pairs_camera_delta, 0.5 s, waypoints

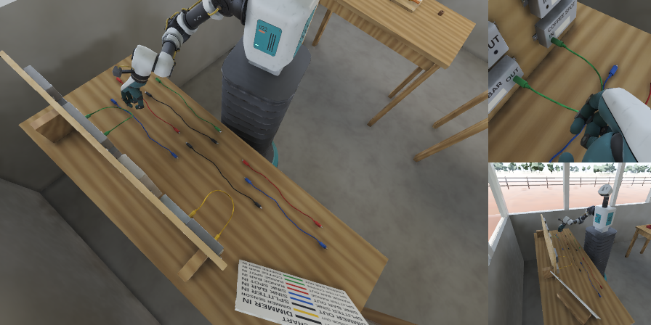R -444 -218 947, 1 84 54, -87 -27 42, 12, tips 17 28 106, 17 67 107, 6 43 74, -10 40 66, -22 39 59. Base. Camera 1009, 11 -38 -92

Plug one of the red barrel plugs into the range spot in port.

position x=-1 y=+1 z=+0 rotation rx=+0.0 ry=+0.1 rz=+0.0 grip=+1 thumb thumb_x=+0 thumb_y=+0 thumb_z=+0 index index_x=+0 index_y=+0 index_z=+0 middle middle_x=+0 middle_y=+0 middle_z=+0 ring ring_x=+0 ring_y=+0 ring_z=-1 little little_x=+0 little_y=+0 little_z=+0 | base forward=-49 left=-31 turn_left=+0.2
